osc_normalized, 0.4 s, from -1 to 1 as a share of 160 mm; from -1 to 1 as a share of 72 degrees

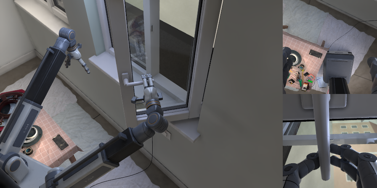R 566 -352 1325, 81 59 -2, 1 3 100, 2, tips 0 -14 145, 12 5 143, -12 5 143. L 684 170 1090, 0 0 -100, 0 -100 0, 126, tips 0 75 145, 12 -74 147, -12 -74 147. Camera -146 -728 2147, 57 32 -75, 45 -89 -5

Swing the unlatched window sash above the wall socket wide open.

[-0.223, -0.236, 0.000, 0.003, -0.005, 0.136, 1.00, 0.000, 0.000, -0.002, 0.000, 0.000, 0.000, 0.000, 0.000, 0.000, 0.000, -0.001, 0.000, 0.000, 0.000, 0.000, -1.00, 0.000, 0.000, 0.000, 0.000, 0.000, 0.000, 0.000, 0.000, 0.000]
